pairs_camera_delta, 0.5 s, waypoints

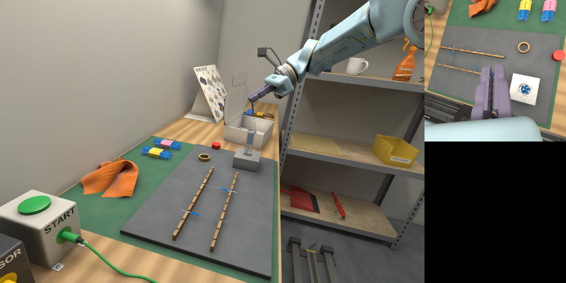R 114 -122 624, -84 54 10, -11 -34 93, 4. Base. Camera 364, 10 -92 -39

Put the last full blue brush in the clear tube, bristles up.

position x=+25 y=-11 z=+8 rotation rx=+1.2 ry=-10.2 rz=+14.3 grip=-4 | base forward=+0 left=+0 turn_left=+0.0
